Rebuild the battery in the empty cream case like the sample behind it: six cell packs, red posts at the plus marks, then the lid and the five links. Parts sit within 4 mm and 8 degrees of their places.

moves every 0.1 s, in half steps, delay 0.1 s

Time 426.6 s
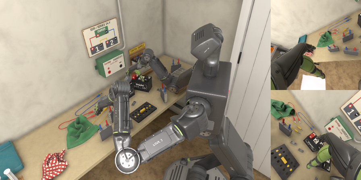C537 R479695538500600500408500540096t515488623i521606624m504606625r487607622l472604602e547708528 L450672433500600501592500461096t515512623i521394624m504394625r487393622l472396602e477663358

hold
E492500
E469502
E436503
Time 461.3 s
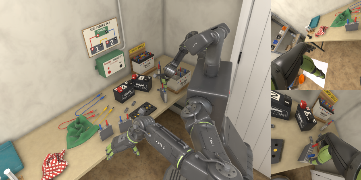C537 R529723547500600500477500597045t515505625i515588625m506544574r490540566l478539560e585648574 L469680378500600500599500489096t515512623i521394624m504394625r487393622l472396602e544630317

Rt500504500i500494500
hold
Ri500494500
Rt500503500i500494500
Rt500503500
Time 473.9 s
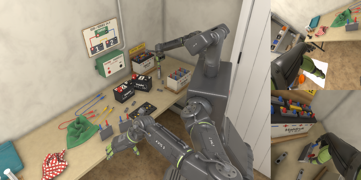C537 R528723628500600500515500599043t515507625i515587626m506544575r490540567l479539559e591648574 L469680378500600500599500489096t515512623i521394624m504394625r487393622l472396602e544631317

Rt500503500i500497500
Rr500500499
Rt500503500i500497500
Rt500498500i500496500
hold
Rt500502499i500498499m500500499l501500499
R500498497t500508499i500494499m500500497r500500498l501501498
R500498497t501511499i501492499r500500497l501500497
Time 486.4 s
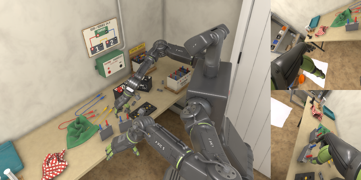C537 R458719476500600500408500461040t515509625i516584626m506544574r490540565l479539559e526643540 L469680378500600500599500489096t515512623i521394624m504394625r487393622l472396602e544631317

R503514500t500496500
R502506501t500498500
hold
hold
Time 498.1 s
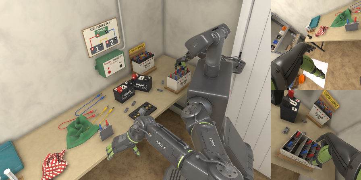C537 R568719591500600500433500574050t515502625i515592626m506543570r490541561l478540556e649685536 L470680378500600500599500489096t515512623i521394624m504394625r487393622l472396602e544631317

R489454494500498500500m500500503r500500502l500500502e494490515
R478450486500494500500r500500502e489490522
R459458474500490500500r500500502e484486531
R442470461498484499500r500500502l501500501e478480539
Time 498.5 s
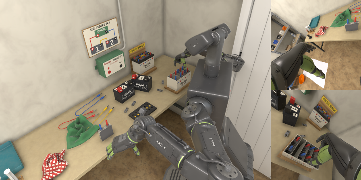C537 R565709589499600500431499572050t515503625i515591626m506543574r490541564l478539559e648683539 L470680378500600500599500489096t515512623i521394624m504394625r487393622l472396602e544631317

R421482449498478499500e469474549
R404492438500474500500r500499501e459466559
R397500431500472500500e453438570
R394502428500470500500e444404578
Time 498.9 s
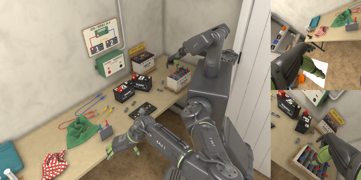C537 R547706577500600500420500559050t515503625i515591626m506543574r490540566l479539559e641677549 L470680378500600500599500489096t515512623i521394624m504394625r487393622l472396602e544631317

R393504425500470500500e423386580
R393504423499470502500e402400571
R395504417499470502500
R398504416499470502500
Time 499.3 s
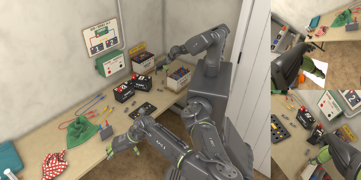C537 R525707561501600500408500540050t515503625i515591626m506543574r490540566l479539559e625656566 L469680378500600500599500489096t515512623i521394624m504394625r487393622l472396602e544631317

R402504414499470502500
R404502411499470502500
R407502408499470502500
R408502409499470502500
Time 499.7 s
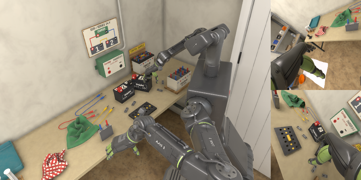C537 R504708541501600500402501518050t515503625i515591626m506543574r490540566l479539559e597643573 L469680378500600500599500489096t515512623i521394624m504394625r487393622l472396602e544631317

R408502409500470503500
R408502409500470503500
R408502409499470502500
R410502410499470502500e386492452
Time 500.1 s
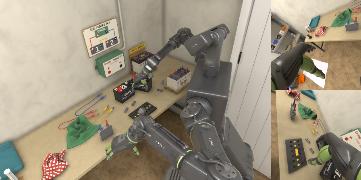C537 R483709521500600500400500496050t515503625i515591626m506543574r490540566l479539559e568639570 L469680378500600500599500489096t515512623i521394624m504394625r487393622l472396602e544631317

R410502410499470502500e393494445
R410502410500470503500e398500436
R410500410500470503500
R410500410500470500500
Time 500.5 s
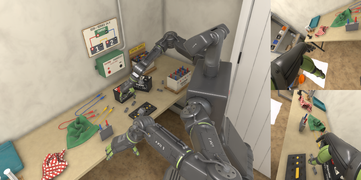C537 R463710501500600500404500473050t515503625i515591626m506543574r490540566l479539559e544638558 L469680378500600500599500489096t515512623i521394624m504394625r487393622l472396602e544631317

R409500412499470502500
R410500413500470503500
R412500417500470503500e430540403
R415500419500472503500
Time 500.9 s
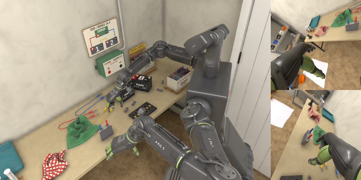C537 R444711481501600500412501452050t515503625i515591626m506543574r490540566l479539559e526644540 L469680378500600500599500489096t515512623i521394624m504394625r487393622l472396602e544631317

R427498431500476503500
R443498445500480503500
R461500466500486503500
R477500480499492502500
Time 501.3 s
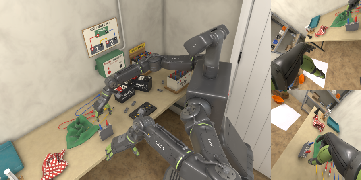C537 R429711466500600500422500438050t515503625i515591626m506543574r490540566l479539559e515653518 L469680378500600500599500489096t515512623i521394624m504394625r487393622l472396602e544631317

R492498494
R500496500
hold
hold
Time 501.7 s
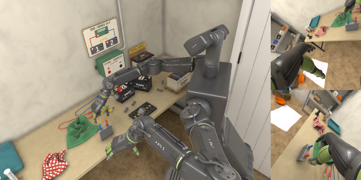C537 R426711464500600500423500436050t515503625i515591626m506543574r490540566l479539559e513656511 L469680378500600500599500489096t515512623i521394624m504394625r487393622l472396602e544631317

hold
hold
R505498504
R506498505
R508496503
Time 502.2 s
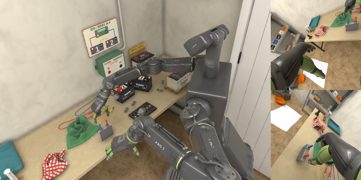C537 R427712465500600500423500436050t515503625i515591626m506543574r490540566l479539559e513656511 L469680378500600500599500489096t515512623i521394624m504394625r487393622l472396602e544631317

R506496502
hold
hold
R502504497t500503500i500497500
R501512496500498500500i500498500
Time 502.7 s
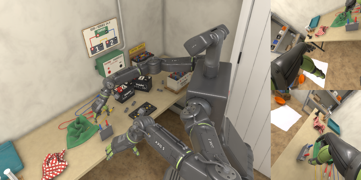C537 R427711465500600500423500436050t515503625i515591626m506543574r490540566l479539559e513656512 L469680378500600500599500489096t515512623i521394624m504394625r487393622l472396602e544631317

R500522493t500511500i501490500m500500498r500501498l500500498
R500530493500498500500t500502500i500498500m500501500r500501500l500499500
R501534496t501511500i501489500m500500498r500500499l500500499
R501534498t500496500i500504500m500500501r500500501l500500501
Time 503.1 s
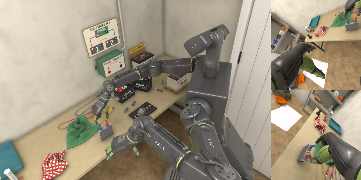C537 R426716464500600500424500435039t515510625i515584626m506543573r490541565l479539558e513659509 L469680378500600500599500489096t515512623i521394624m504394625r487393622l472396602e544631317

R502524501
R503516500t499495499r500500501
hold
Rt500499500
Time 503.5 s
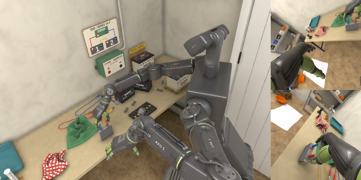C537 R426722463500600500424500435044t515506625i515587626m506543574r490540566l479539559e513663507 L469680378500600500599500489096t515512623i521394624m504394625r487393622l472396602e544631317

hold
hold
R503498502t500505500i500497500
Rt500504500
Rt500504500i500497500
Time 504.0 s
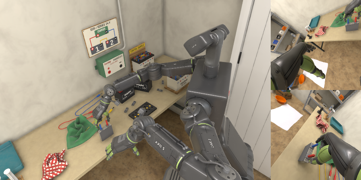C537 R426723463500600500424500435042t515508625i515586626m506543574r490540566l479539559e513663507 L469680378500600500599500489096t515512623i521394624m504394625r487393622l472396602e544631317

Rt500503500i500497500
Rt500499500i500497500
Rt500498500i500496500
Ri500496500
Ri500496500
Ri500495500
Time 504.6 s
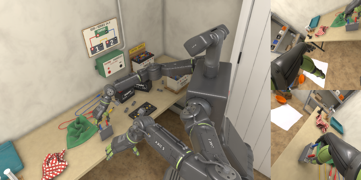C537 R426723463500600500424500435039t515507625i515579626m506543574r490540566l479539559e513663507 L469680378500600500599500489096t515512623i521394624m504394625r487393622l472396602e544631317

Rt500501500i500498500
Rt500506500i500494499m500500499r500500499l500500499
Rt501510499i501490498m500500497r500500497l501500497
hold
Rt500510499i501488498m500500497r500500497l501501497
Rm500500497r500500497
Rt500510500m500500497r500500497l500500498
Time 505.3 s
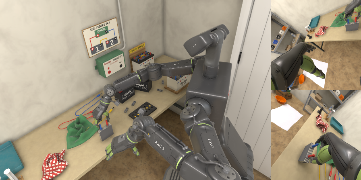C537 R426723463500600500424500435036t515510624i515578625m506543571r490540563l479539556e513663507 L469680378500600500599500489096t515512623i521394624m504394625r487393622l472396602e544631317

Ri501489499m500500497r500500497l500500498
Rt500513499i501486498m500500497l500500498
Rt501521498i502478496m500500497r500501498l500501498
Rt501525496i502474494m500500497
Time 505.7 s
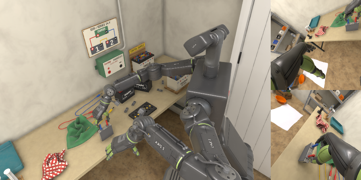C537 R426723463500600500424500435036t515510624i515578625m506543567r490540559l479540554e513663507 L469680378500600500599500489096t515512623i521394624m504394625r487393622l472396602e544631317

R504494501t502526496i503473494m500501498r499501498l500501499
R504492501m500501498l500501499
R503486502t501525496r500501499l500501499
R503474502m500501499r500501499
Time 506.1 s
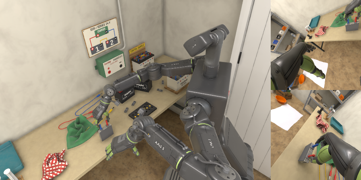C537 R426723463500600500424500435035t515511624i515577625m506544564r490541557l478541552e513663507 L469680378500600500599500489096t515512623i521394624m504394625r487393622l472396602e544631317

R504454501
R503436500
R503414500
R504398501
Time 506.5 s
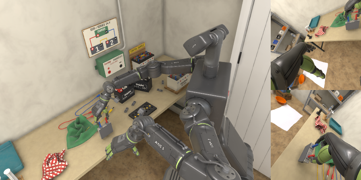C537 R426716463500600500424500435036t515510624i516577626m506545563r490542556l478542551e513659509 L469680378500600500599500489096t515512623i521394624m504394625r487393622l472396602e544631317

R508388506
R512390511500502500500
R522398521500508500500e512436531
R535414534500512500500
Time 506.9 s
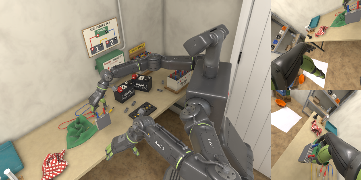C537 R427694464500600500423500436036t515510624i516577626m506545563r490542556l478542551e513648512 L469680378500600500599500489096t515512623i521394624m504394625r487393622l472396602e544631317

R550434550500516500500
R563456562500522500500
R575474576500526500500e557458595
R583484582500528497500e568462593
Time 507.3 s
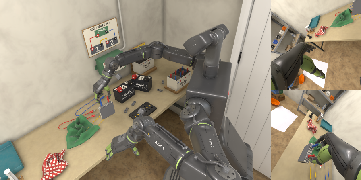C537 R436681474499600500416499446036t515510624i516577626m506545563r490542556l478542551e520636529 L469680378500600500599500489096t515512623i521394624m504394625r487393622l472396602e544631317

R588492586500530497500e574470588
R590494587500530500500e581474583
R591498588501530498500e587478575
R590498590500532497500e590486567
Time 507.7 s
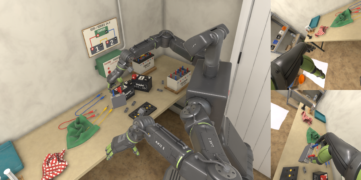C537 R454680492499600500406499465036t515510624i516577626m506545563r490542556l478542551e537629549 L469680378500600500599500489096t515512623i521394624m504394625r487393622l472396602e544631317

R592498591500532497500e593496562
R592496591501532498500e598500556
R590496590501532498500e601504548
R590498590501532498500e603512542
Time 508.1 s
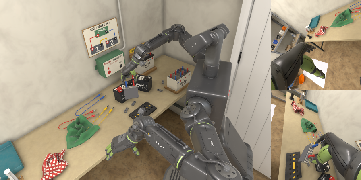C537 R474680512500600500401500489036t515510624i516577626m506545563r490542556l478542551e558628563 L469680378500600500599500489096t515512623i521394624m504394625r487393622l472396602e544631317

R589498591501530498500e608518536
R589496591501530498500e610524527
R589498591501532498500e610534520
R590496590501532498500e609542511
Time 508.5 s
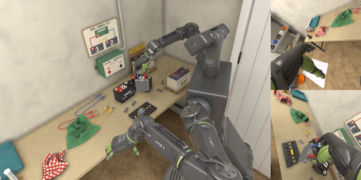C537 R493681531499600500401499512036t515510624i516577626m506545563r490542556l478542551e582632571 L469680378500600500599500489096t515512623i521394624m504394625r487393622l472396602e544631317

R590498590501532498500e609542501
R591498588501532498500
R593496587501530498500
R595496583501530498500
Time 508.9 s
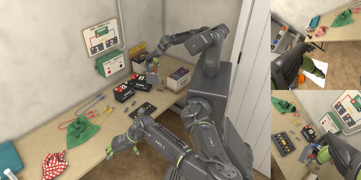C537 R512682550499600499406499535036t515510624i516577626m506545563r490542556l478542551e606642572 L469680378500600500599500489096t515512623i521394624m504394625r487393622l472396602e544631317

R597496577501532498500
R599498574501532498500
R597498567501530498500e574560458
R595496561501528496500e564556458
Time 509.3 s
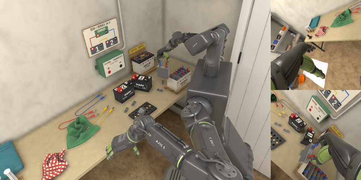C537 R533683568499600500417499556036t515510624i516577626m506545563r490542556l478542551e627655565 L469680378500600500599500489096t515512623i521394624m504394625r487393622l472396602e544631317

R583496549501524496500e552544461
R570496540501520498500e539534464
R550496530501514498500
R533494520501510498500t503526496r500501499
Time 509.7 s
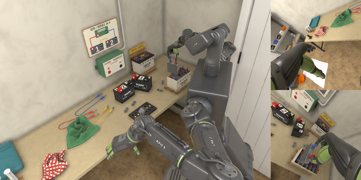C537 R552683579499600500429500571036t515510624i516577626m506545563r490542556l478542551e639666556 L470680378500600500599500489096t515512623i521394624m504394625r487393622l472396602e544631317

R517494510501506498500
R508494503
R502494501
hold
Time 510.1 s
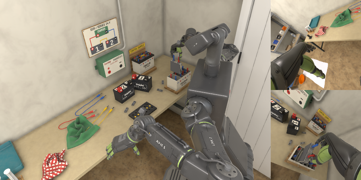C537 R557683582500600500433500574036t516510624i516577626m506545563r490543556l478542551e641668553 L470680378500600500599500489096t515512623i521394624m504394625r487393622l472396602e544631317

hold
hold
hold
R497494498500502500500
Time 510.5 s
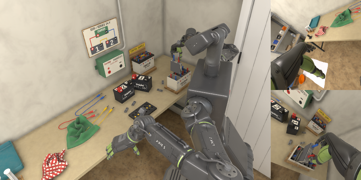C537 R557683582500600500433500574036t516510624i516577626m506545563r490543556l478542551e641668553 L470680378500600500599500489096t515512623i521394624m504394625r487393622l472396602e544631317

R495494496
R494494495
hold
hold
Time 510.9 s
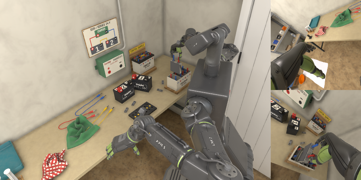C537 R556683582500600500433500575036t516510624i516577626m506545563r490543556l478542551e641668553 L470680378500600500599500489096t515512623i521394624m504394625r487393622l472396602e544631317

hold
R498500499
R500506497500498500500t500526496
R500518497
